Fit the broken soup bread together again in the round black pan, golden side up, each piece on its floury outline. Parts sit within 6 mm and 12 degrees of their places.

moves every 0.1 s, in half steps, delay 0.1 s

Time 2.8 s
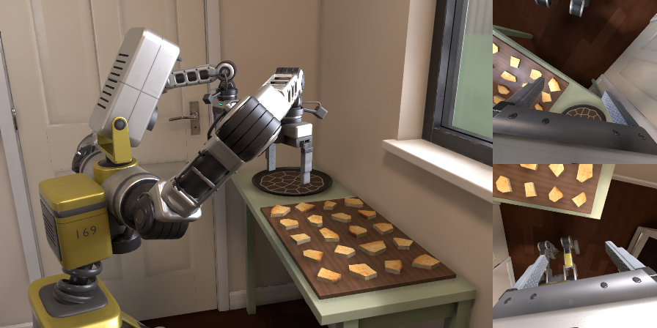C518 R520586495500600500558500418110e498541427 L482590600500600500442500581110e411548602

hold
B503500502
B512500506
B524500513
B536501520
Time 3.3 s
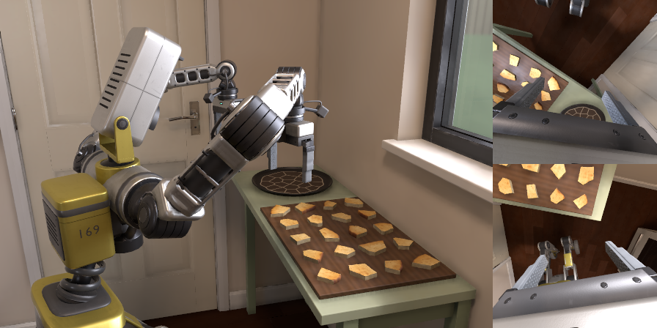C518 R522586498500600500559500419110e500541429 L483590603500600500441500581110e412548603

B546501525
B554501529
B560502533
R501500503 L499502502 B564502536
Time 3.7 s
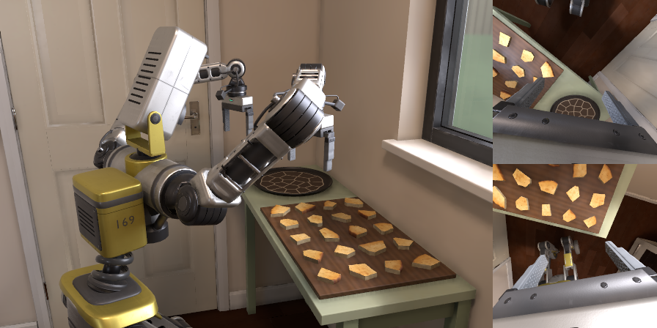C518 R538586519500600500565500424110e519541446 L491590620500600500435500576110e419548614

B567502537
B567502537
B564503535
B558502533
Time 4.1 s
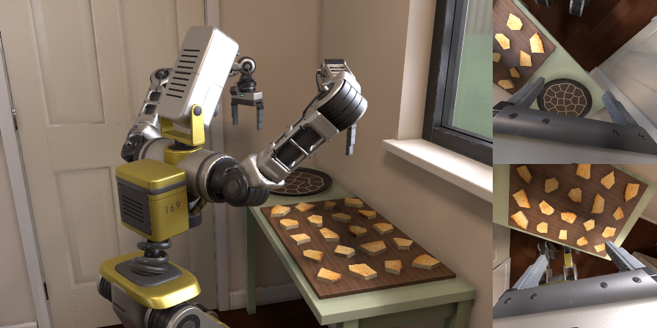C518 R557586551500600500573500431110e545541476 L499590646500600500427500568110e428548632

B552502529
R499500497 B543501524
L501498498 B533501518
B522500512
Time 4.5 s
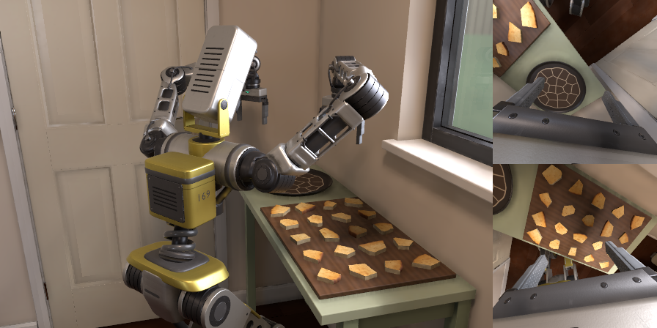C518 R568586574500600500578500437110e564541502 L503590665500600500422500563110e433548647

B510500506
B502500499
B499500491
R501500498 B499500484
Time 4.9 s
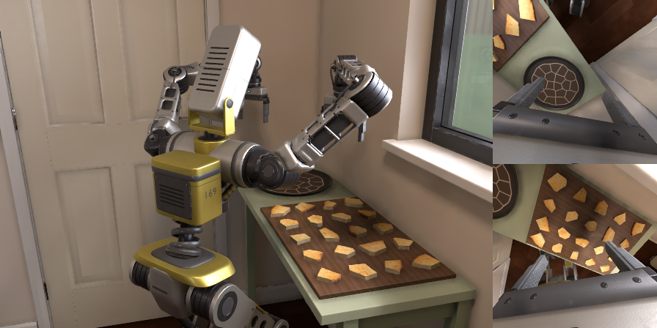C518 R570586580500600500579500438110e569541509 L504590670500600500421500561110e435548651

B499500476
R501500498 L502500501 B500500469
L503500499 B500500462
B499500456
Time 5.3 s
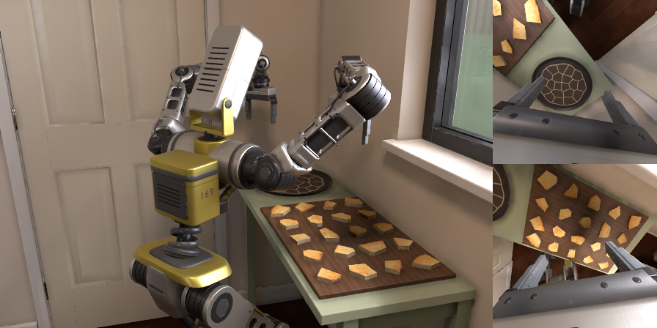C518 R572586571500600500574500433110e566541502 L513590666500600500426500567110e442548653

B499500449
B499500443
R501500498 B499500438
B498500434
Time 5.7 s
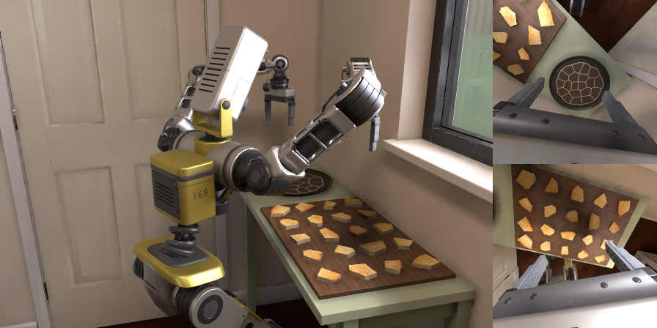C518 R575586554500600500562500422110e558541487 L531590657500600500437500578110e457548655

B498500429
L501500498 B498500425
B498500421
B498500418
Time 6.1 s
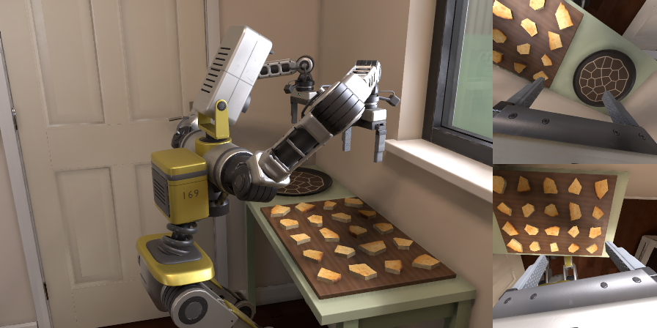C518 R573586530500600500544500410110e542541469 L552590640500600500455500590110e479548653

B498500416
B498500415
B498500415
B497500415
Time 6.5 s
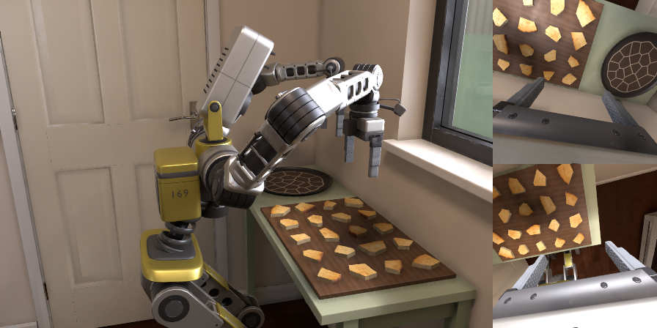C518 R564586503500600500521500402110e520541451 L572590615500600500479500598110e504548646

B497501415
B498501416
B498500418
L502500501 B498500420
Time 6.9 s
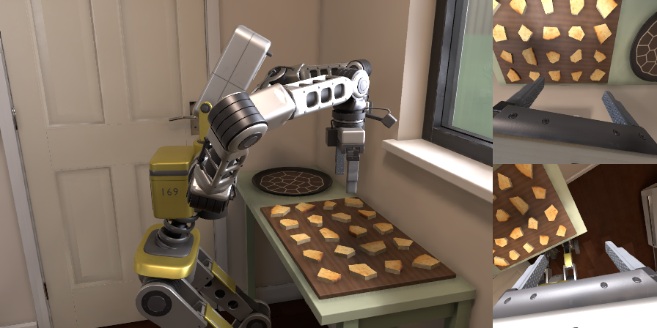C518 R549586480500600500496500400110e493541441 L584590586500600500504500600110e527548633

B498500423
B498500427
B498500432
B499500436
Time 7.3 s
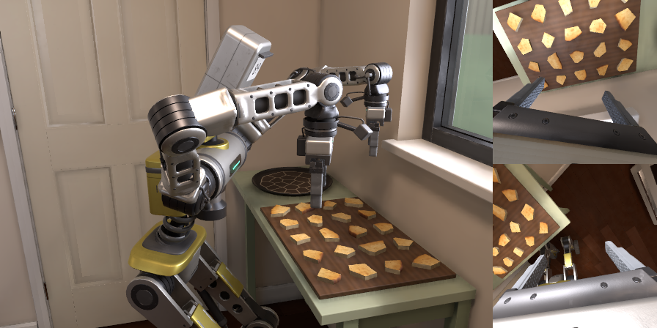C518 R531586462500600500474500404110e467541436 L589590558500600500526500596110e544548616

B499500442
B499500447
L499500502 B498500454
B499500460
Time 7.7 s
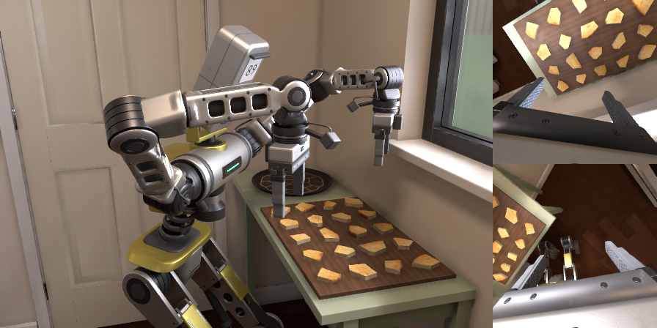C518 R515586452500600500458500409110e447541437 L588590536500600500542500591110e554548601

R502500501 B499500467
B499500473
B499500481
L499500502 B500500489
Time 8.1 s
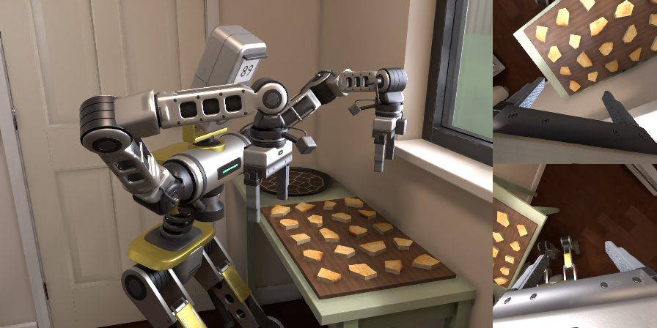C518 R506586447500600500449500414110e436541440 L586590525500600500550500586110e559548591

R502500501 L501500503
hold
hold
hold
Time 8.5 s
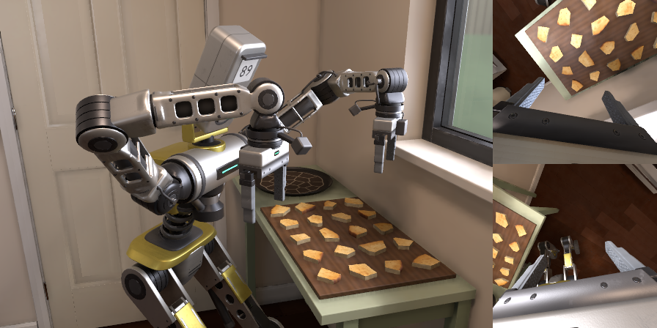C518 R505586447500600500448500414110e434541440 L586590524500600500551500586110e560548590

L500502500500498500500
R499500497 L496506501500488500500
R498500495 L489514500500472500500
R496500492500502500500 L483524500500454500500
R495500490 L478532503500438500462
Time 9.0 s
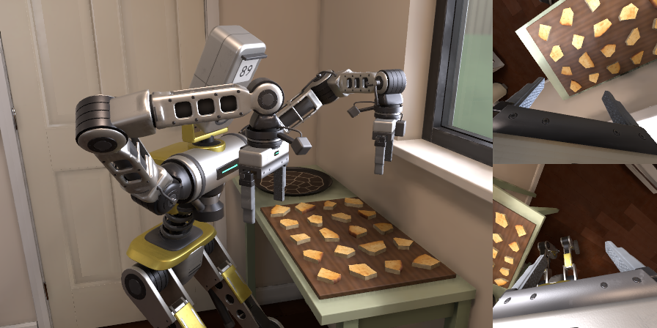C518 R505586446500600500448500414110e434541440 L585592524500600500543500590110e560548590

R494500487500502500500 L473536503500428500500e489488513
R495500485500502500500 L471538503500422500500e488484511
R495500485500504500500 L470538500500420500500e489486507
R494500487 L472540501500420500500e497498509
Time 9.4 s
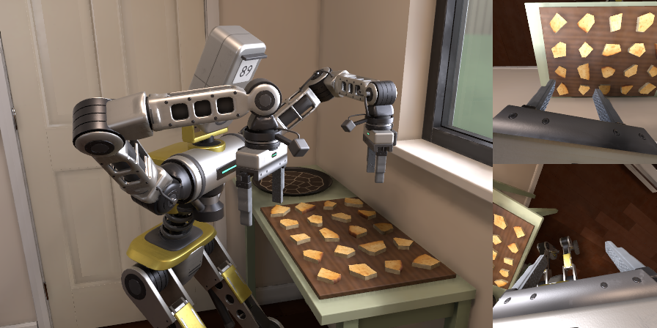C518 R504586444500600500447500415110e433542439 L580599524500600500494500600072e558546593

R494500487500502500500 L471538503500422500500e501504509
R492500487500502500500 L471538503499422502500e501502509
R492500487 L472538501500422500500e504506508
R492500487500502500500 L470540500500420500500e505508504
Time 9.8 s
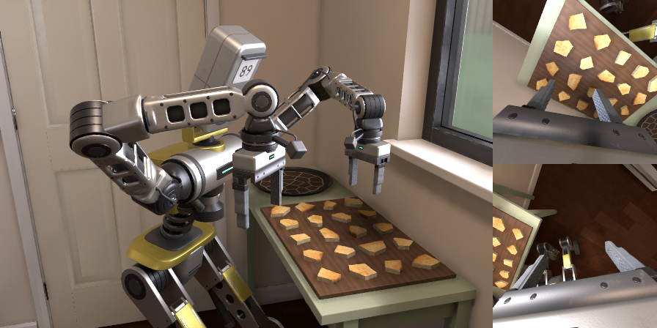C518 R502586441500600500445500416110e431543439 L574607525500600500440500580072e558545594

R494500487500504500500 L471546503500420500500e509512505
R494500487 L471550503500422500500e509510503
R492500487500502500500 L471558503500422500500e513516498
R492500487500502500500 L472562501500420500500e512516496
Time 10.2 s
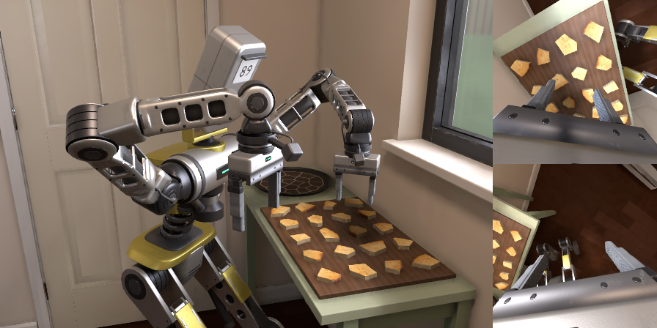C518 R501586438500600500444500417110e430544438 L568617525500600500406500535072e559548595

R492500487 L472564501500420500500e515520493
R492500487500502500500 L471564503500420500500e512516489
R492500487500504500500 L471562503498420499500e515520488
R491500488 L472558501498422499500e517526489
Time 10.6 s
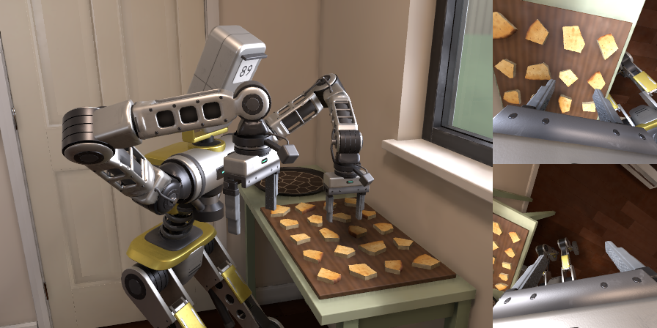C518 R499586435500600500443500418110e428546437 L562631525500600501403500477072e562551593

R491500488500502500500 L470554500500422500500e515524486
R492500487500502500500 L470548502500420500500e509514482
R492500487 L471540503500420500500e510514484
R491500488500502500500 L471534503500420500500e506510483
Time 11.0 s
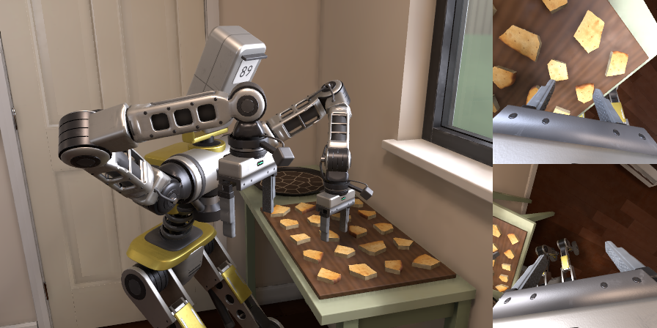C518 R497586433500600501441501419110e427547437 L555642526500600500431500428072e565556590

R489500488500504500500 L471528503500422500500e503506484
R490500486 L472520501500422500500e504508489
R491500488500502500500 L472512501500420500500e502502488
R491500488499502502500 L471508503500422500500e495490485
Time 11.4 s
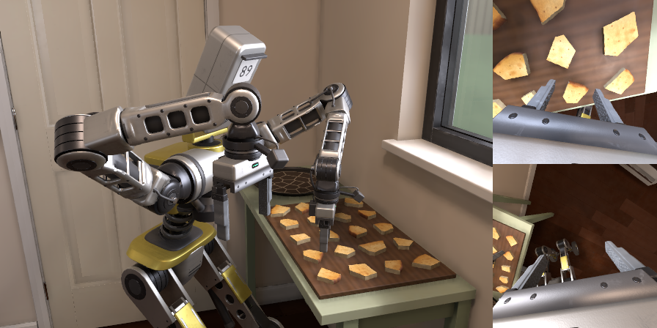C518 R495586430500600501439501420110e425548436 L549648526500600500481500402072e566558587

R491500488 L476504502500432500500e490482486
R493500491500502500500 L480502502500444500500
R496500494 L487500500500462500500
R497500497 L493500502500478500500
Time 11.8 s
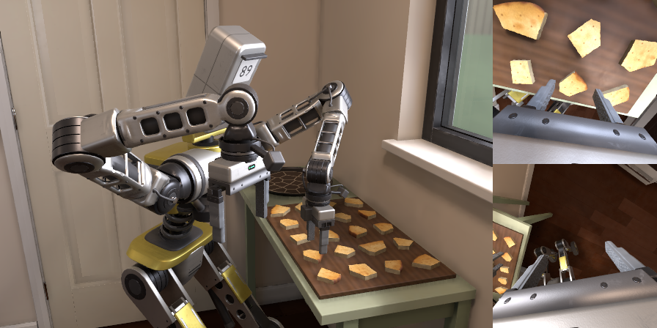C518 R494586428500600501438500421110e424549436 L544649526500600500530500405072e564555583

L497500501500490500500
L498500499
hold
hold
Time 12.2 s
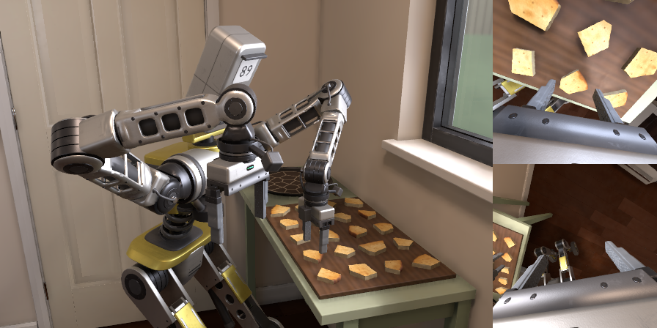C518 R493586427500600501438500421110e424550436 L543649527500600500540500408072e564554583

hold
L498516499
L495532496
L495536496
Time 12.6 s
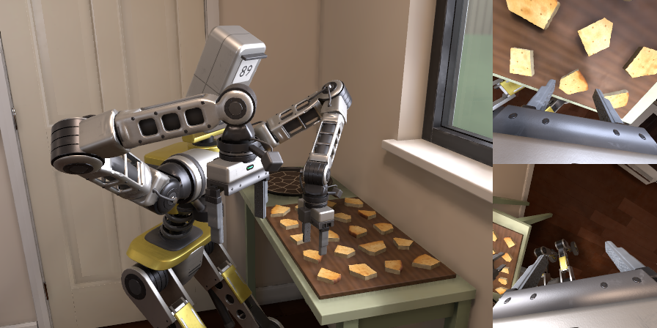C518 R493586427500600501438500421110e424549436 L543652526500600500540500408072e564555582

L499530497
L500518500499500502500
L502508501
L500502500
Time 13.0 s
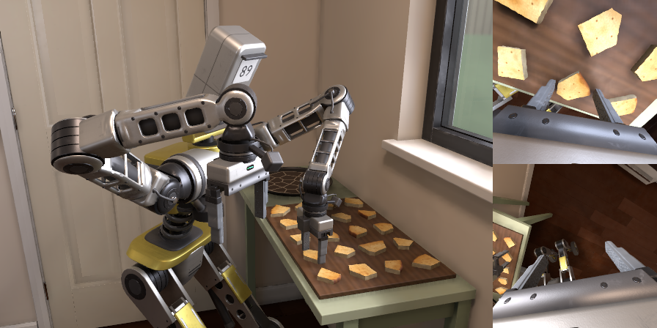C518 R493586427500600501438500421110e424549436 L542657526500600500540500408072e565558578

hold
L500500500500500500487
hold
L500500500
